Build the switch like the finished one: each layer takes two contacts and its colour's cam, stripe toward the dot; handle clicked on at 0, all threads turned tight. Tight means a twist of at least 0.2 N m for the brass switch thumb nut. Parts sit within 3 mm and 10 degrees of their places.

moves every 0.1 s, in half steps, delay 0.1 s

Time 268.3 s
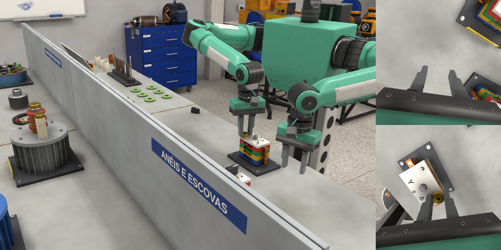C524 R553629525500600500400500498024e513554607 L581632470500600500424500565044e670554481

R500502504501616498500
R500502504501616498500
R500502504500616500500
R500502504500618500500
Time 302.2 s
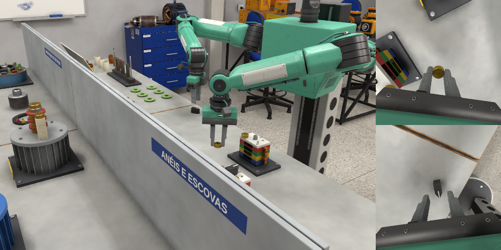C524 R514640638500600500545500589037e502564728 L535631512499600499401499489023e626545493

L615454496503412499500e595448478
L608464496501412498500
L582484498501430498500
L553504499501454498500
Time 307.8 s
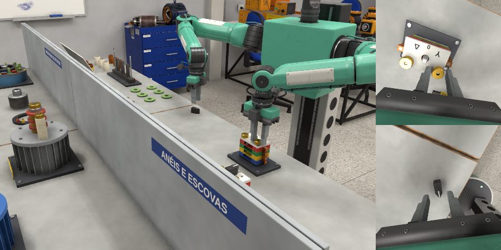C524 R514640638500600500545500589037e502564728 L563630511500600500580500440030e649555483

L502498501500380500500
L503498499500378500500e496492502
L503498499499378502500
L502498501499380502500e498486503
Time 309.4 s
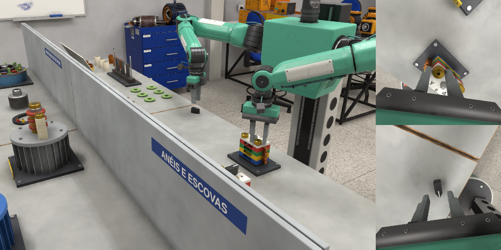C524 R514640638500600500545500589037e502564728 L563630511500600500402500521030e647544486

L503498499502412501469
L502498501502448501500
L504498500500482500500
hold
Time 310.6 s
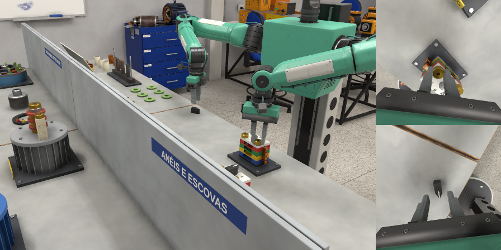C524 R514640638500600500545500589037e502564728 L563630511500600500417500556022e648546485

L504500500498614499500
L504500500498614499500e497514498
L504500500499614497500
L504500500499614497500
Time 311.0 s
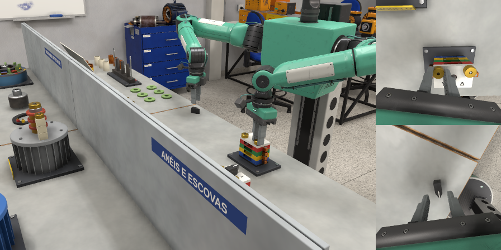C524 R514640638500600500545500589037e502564728 L562630511499600500486500599022e649549484

L504500500498616499500e497512498
L504500500498616499500
L504498500498614499500
L504498500498614499500e496510500
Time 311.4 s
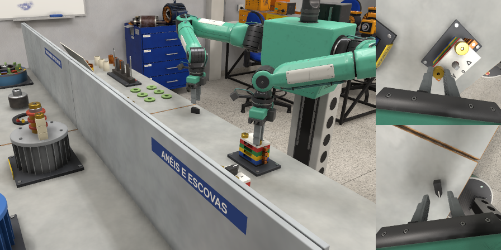C524 R514640638500600500545500589037e502564728 L563630511500600500565500576022e649552484

L504498500498616499500
L504500500498616499500
L504500500498614499500e496508500
L504500500498614499500
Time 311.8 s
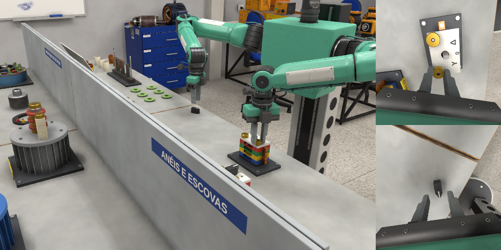C524 R514640638500600500545500589037e502564728 L563630511500600500600500502022e649554483

L503498499498614499500
L503498499498614499500
L503500499498614499500e496508500
L504500500498616499500
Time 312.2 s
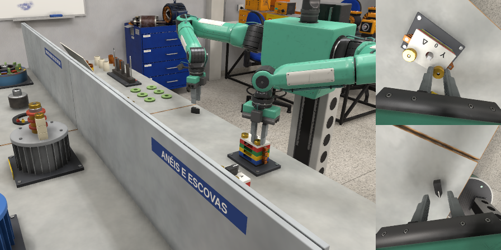C524 R514640638500600500545500589037e502564728 L563630511500600500568501427022e650556483

L504500500498612499500
L504500500498596499500e494502501
L503498499498574499500
L503498499498542499500
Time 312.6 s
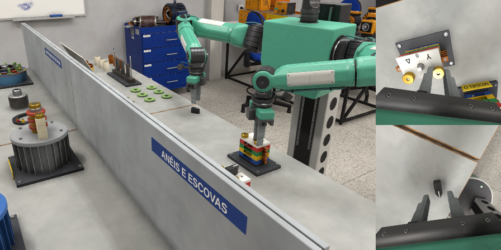C524 R514640638500600500545500589037e502565728 L563630511500600501500501400022e650557483

hold
hold
hold
L503498499498500499510
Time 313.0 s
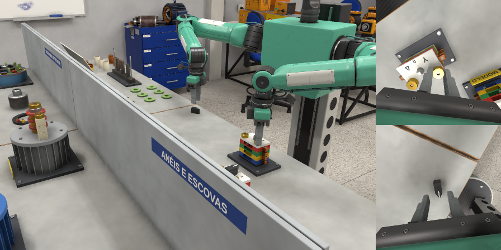C524 R514640638500600500545500589037e502565728 L563630511500600501487501401022e650557483

L504498500498500499508
hold
hold
L502500501500482500500
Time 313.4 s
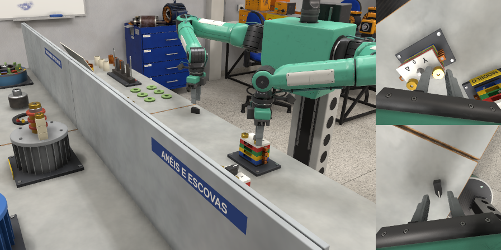C524 R514640638500600500545500589037e502565728 L563630511500600500487500401030e650557483

L500500500500452500500
L502498501500420500500
L503498499500396500500
L503498499499382502500e496490502
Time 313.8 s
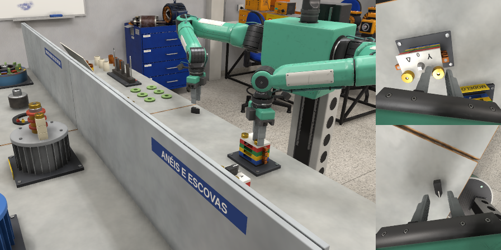C524 R514640638500600500545500589037e502565728 L563630511501600500540500408030e649557483

L503498499501380503500
L502498501501378503500
L502500501502380501500e496490502
L502498501502380501500
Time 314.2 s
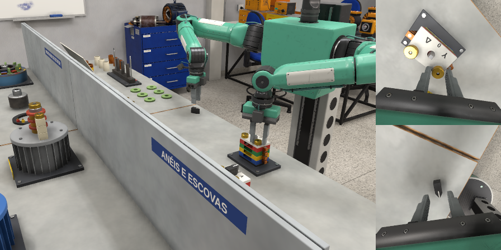C524 R514640638500600500545500589037e502564728 L563630511500600500596500473030e649554483

L502498501502378501500
L504500500502378501500e495488504
L503498499500380500500
L502496501500380500500
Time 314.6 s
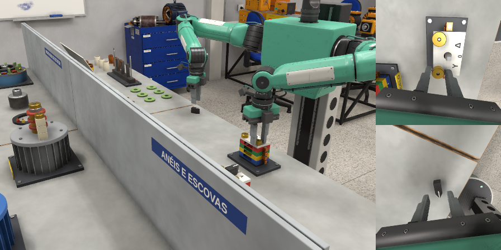C524 R514640638500600500545500589037e502564728 L563630511500600500581500558030e649551484

L502498501500378500500
L503498499501378503500e495488504
L503498499501378503500
L502498501500380500500
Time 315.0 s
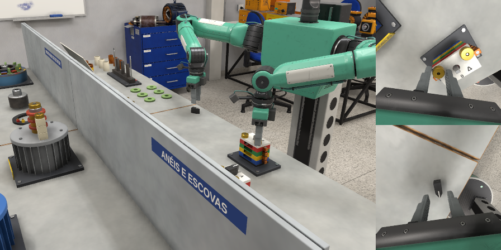C524 R514640638500600500545500589037e502564728 L563630511500600500505500600030e649549484

L502500501500380500500e492488505
L502498501499380502500
L503498499499378502500
L503498499502378501500e494486506
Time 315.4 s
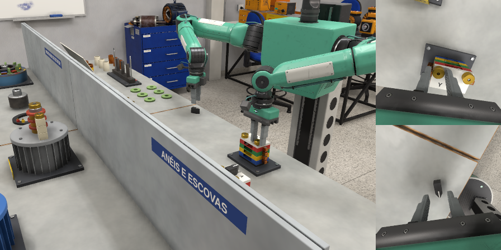C524 R514640638500600500545500589037e502564728 L563630511500600499426500567030e648547485

L503498499502378501500
L502498501500378500500
L502498501500378500500e490482508
L502498501502388501500
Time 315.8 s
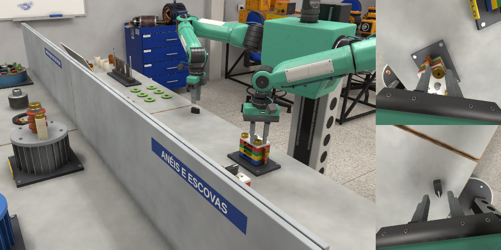C524 R514640638500600500545500589037e502565728 L563630511500600500401500483030e647543487

L502498501499406502500
L503500499500434500470
L503498499500470500500
hold
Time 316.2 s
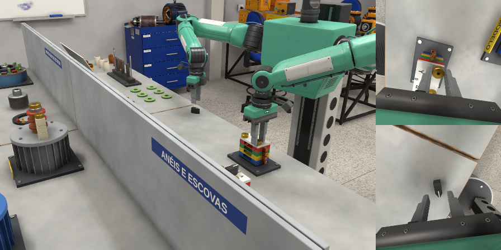C524 R514640638500600500545500589037e502565728 L563630511500600500421500439022e646541487

hold
L504498500500518500500
L503498499500548500500
L503498499500580500500e500510496
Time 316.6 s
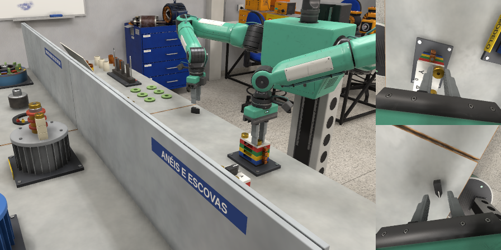C524 R514640638500600500545500589037e502565728 L563630511500600500412500452022e646542487

L503498499500604500500
L503498499500616500500
L503498499498620499500
L503498499498620499500e500516496
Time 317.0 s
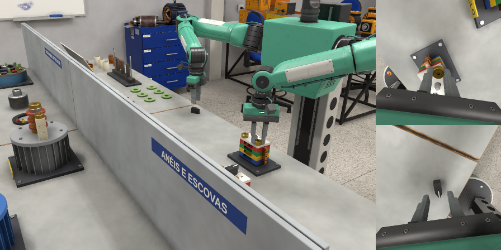C524 R514640638500600500545500589037e502564728 L563630511500600500405500531022e648545486

L503498499498622499500
L503498499498622499500e499512497
L503498499498620499500
L503498499498622499500
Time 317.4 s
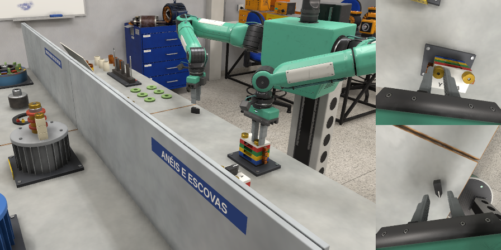C524 R514640638500600500545500589037e502564728 L563630511500600500465500594022e648548485

L503498499498620499500e497512498
L503498499498622499500
L503498499498622499500
L503498499498622499500e499512497
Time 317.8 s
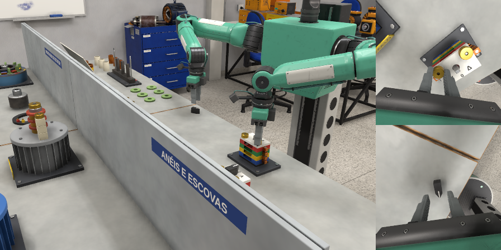C524 R514640638500600500545500589037e502564728 L563630511500600501551499586022e649552484

L503498499498622499500
L503498499498620499500e498506499
L504498500500620500500
L504498500500622500500
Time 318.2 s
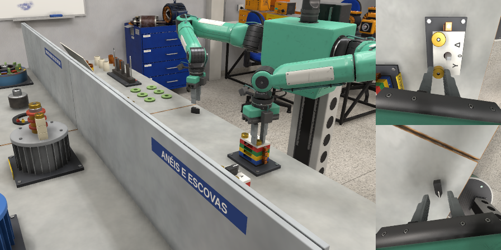C524 R514640638500600500545500589037e502564728 L563630511500600500599500515022e649553483

L504498500500622500500e498508499
L504500500498620499500
L504500500498620499500
L504500500498622499500e498508499
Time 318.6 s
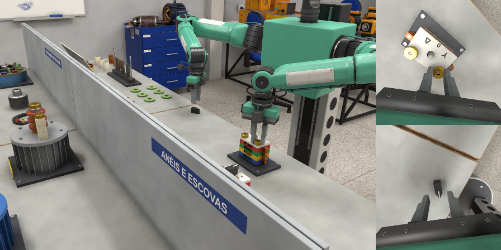C524 R514640638500600500545500589037e502564728 L563630511500600500574500432022e649556483

L504498500498622499500
L504498500498612499500
L504498500498596499500
L504498500498566499500
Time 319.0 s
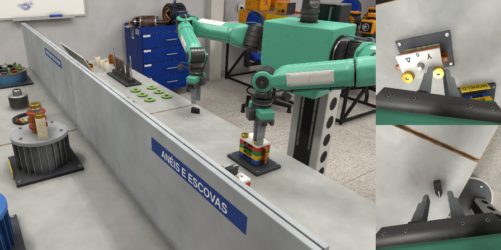C524 R514640638500600500545500589037e502564728 L562630511500600501501501400022e650558483

L504498500498530499500
hold
hold
L504498500498500499510
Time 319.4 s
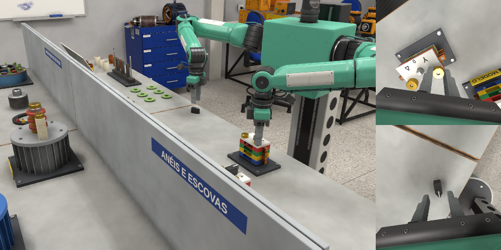C524 R514640638500600500545500589037e502564728 L562630511500600501488501401022e650558482

L504498500498500499508
hold
hold
L500500500500494500500e497496501
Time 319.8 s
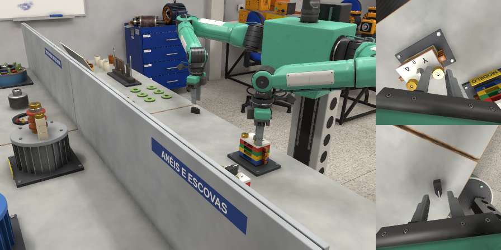C524 R514640638500600500545500590037e502564728 L563630511500600500488500401030e650558483

L502500501500468500500e496490502
L502498501500436500500
L503498499500406500500
L503498499501388503500
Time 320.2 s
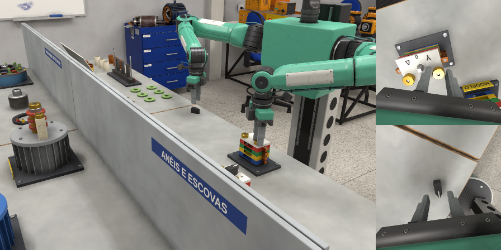C524 R514640638500600500545500589037e502565728 L563630511501600500530500405030e649556483

L503498499501382503500e499492502
L502498501502380501500
L502498501500378500500
L503500499500378500500e496490502
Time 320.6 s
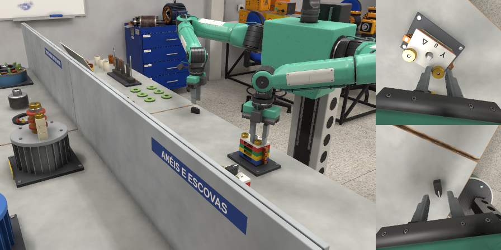C524 R514640638500600500545500589037e502565728 L563630511500600500593500463030e649555483

L503498499502378501500
L502498501501380503500
L502500501499380502500e496490502
L502498501500378500500
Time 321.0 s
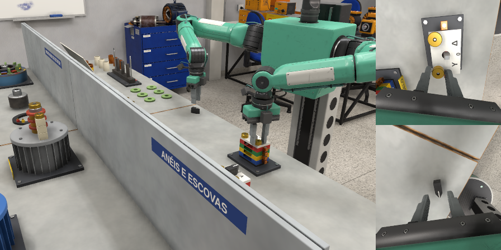C524 R514640638500600500545500589037e502564728 L563631511500600500587500549030e649553484

L502496501502378501500e495488504
L503498499502380501500
L503498499500380500500
L502498501500380500500e492486505
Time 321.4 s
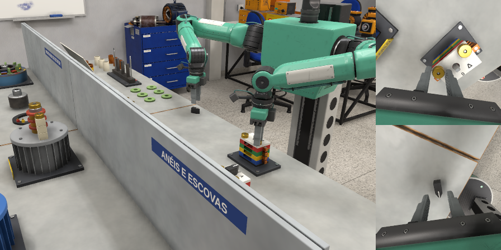C524 R514640638500600500545500589037e502565728 L563630511500600500517500599030e649550484

L502500501499378502500
L503498499499378502500
L503498499502380501500e495488504
L503498499502378501500
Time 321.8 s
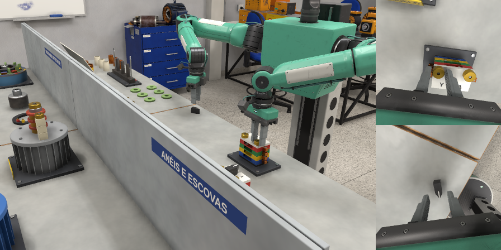C524 R514640638500600500545500589037e502564728 L563630511500600500434500575030e648547485

L502498501500378500500
L503498502500380500500e491484506
L502498501499380502500
L502498501499382502500
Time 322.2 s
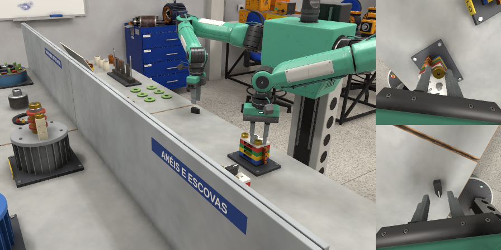C524 R514640638500600500545500589037e502564728 L563630511500600500400500495030e647544486

L503500499500396500500e491488506
L503498499502418501470
L503498499502452501500
hold
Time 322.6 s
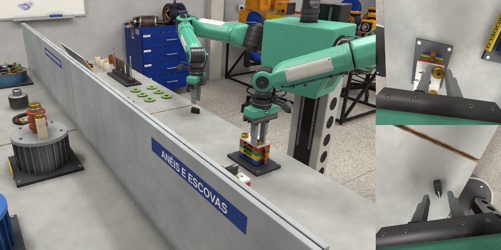C524 R514640638500600500545500589037e502564728 L563630511500600500421500439022e646542487

hold
L503498499500506500500
L503498499500532500500
L503498499500566500500e498506499
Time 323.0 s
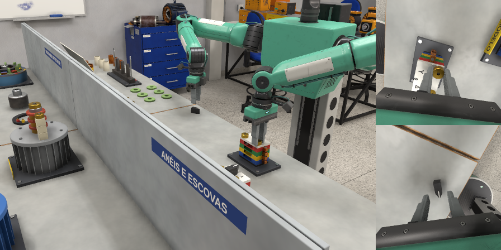C524 R514640638500600500545500589037e502564728 L563630511500600500416500446022e647542487

L503498499498594499500
L503498499498612499500
L503498499498618499500
L504498500498620499500e500516496
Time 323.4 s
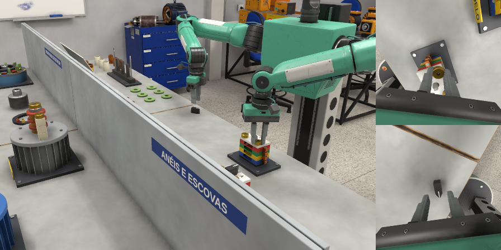C524 R514640638500600500545500589037e502564728 L563631511500600500402500520022e647545486

L504498500498622499500
L504498500498622499500
L504498500498622499500e498516496
L504498500498622499500
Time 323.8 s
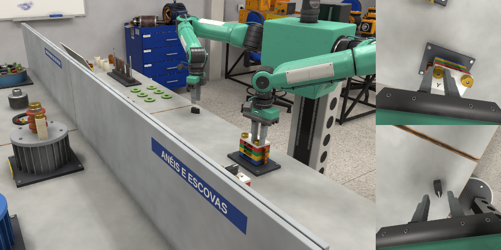C524 R514640638500600500545500589037e502564728 L563631511500600500454500589022e648549485

L504498500498622499500e497512498
L504498500498622499500
L504498500498622499500e496510500
L504498500498620499500
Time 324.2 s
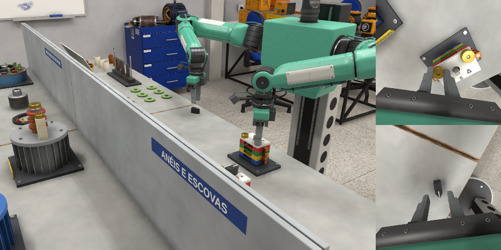C524 R514640638500600500545500589037e502564728 L563631511500600501541499591022e649551484

L504498500498620499500
L504498500498622499500e496506500
L504498500498622499500
L503498499497622501500
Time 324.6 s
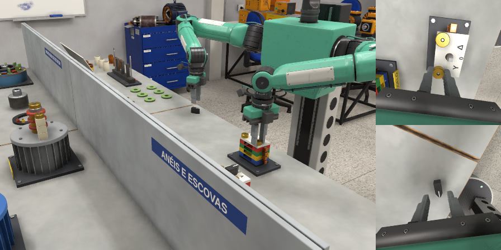C524 R514640638500600500545500589037e502564728 L563631511500600501597500525022e649553483

L503498499498620499500
L503498499498620499500e496508500
L503498499498620499500
L504498500498622499500
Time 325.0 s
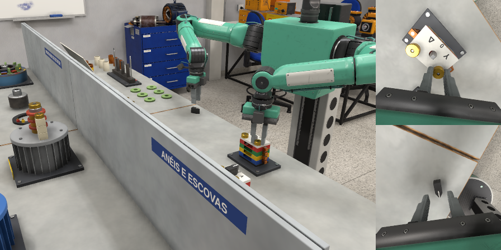C524 R514640638500600500545500590037e502564728 L563631511500600500580500441022e649556483

L504498500498622499500e498508499
L504498500498620499500
L503498499498604499500
L503498499498584499500e494500501
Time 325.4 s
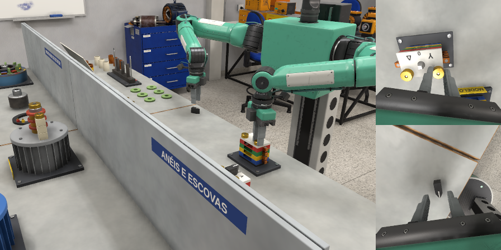C524 R514640638500600500545500589037e502564728 L563631511500600501509501400022e650558482

L503498499498550499500
hold
hold
hold
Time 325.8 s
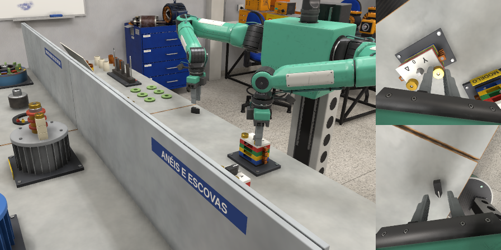C524 R514640638500600500545500589037e502565728 L563631511500600501487501401022e650557483

L503498499497500501510
L503498499497500501508
hold
L503500502500500500500
L503500502500484500500
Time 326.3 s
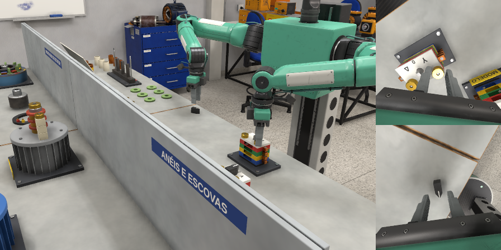C524 R514640638500600500545500589037e502564728 L563631511500600500487500401030e650557483

L502498501500458500500
L502498501500430500500
L503498499502406501500e496492502
L503498499502390501500
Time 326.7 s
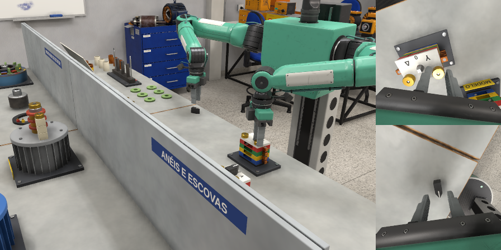C524 R514640638500600500545500589037e502564728 L563631511501600500525500403030e649556483

L502496501501386503500
L502500501500386500500
L503500499500388500500e496490502
L503498499502386501500
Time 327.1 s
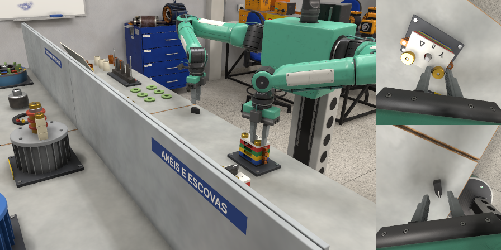C524 R514640638500600500545500589037e502564728 L563631511501600500588499453030e649555483

L502496501501386503500
L502498501499386502500e496492502
L502498501500386500500
L502498501502386501500e496490502
